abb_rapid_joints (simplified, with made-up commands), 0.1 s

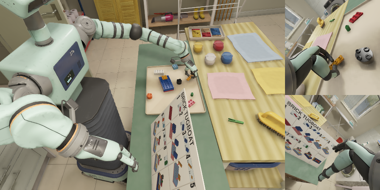R joints 17 129 -4 119 122 -55 49, 429 -362 352, -1 0 -100, 100 0 -1, 81, tips 13 -10 103, 18 89 104, 3 90 105. L joints 52 52 -51 60 99 -48 -10, 620 331 16, 0 -1 -100, -88 48 -1, 5, tips 15 -25 91, 16 -49 92, 5 -37 57. Torso joints 261. Base. Camera 570 -484 748, -23 64 -74, 97 22 -11
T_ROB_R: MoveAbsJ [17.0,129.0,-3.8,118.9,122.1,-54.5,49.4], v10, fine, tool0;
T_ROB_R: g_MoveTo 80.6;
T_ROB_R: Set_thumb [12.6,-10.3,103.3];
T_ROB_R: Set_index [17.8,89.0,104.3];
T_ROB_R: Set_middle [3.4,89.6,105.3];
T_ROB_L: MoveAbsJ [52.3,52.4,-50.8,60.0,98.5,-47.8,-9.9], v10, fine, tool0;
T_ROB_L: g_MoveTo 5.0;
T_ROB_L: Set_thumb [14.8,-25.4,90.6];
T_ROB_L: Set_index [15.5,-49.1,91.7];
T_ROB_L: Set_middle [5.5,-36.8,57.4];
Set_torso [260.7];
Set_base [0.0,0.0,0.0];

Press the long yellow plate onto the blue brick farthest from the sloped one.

T_ROB_R: MoveAbsJ [17.2,129.0,-3.9,118.9,122.1,-54.5,49.4], v10, fine, tool0;
T_ROB_L: MoveAbsJ [52.0,55.3,-50.1,66.0,100.5,-50.8,-10.2], v300, fine, tool0;
T_ROB_L: g_MoveTo 0.0;
T_ROB_L: Set_thumb [14.8,-31.7,88.0];
T_ROB_L: Set_index [16.5,-42.5,88.5];
T_ROB_L: Set_middle [5.5,-36.8,55.6];
Set_base [0.1,0.1,0.0];
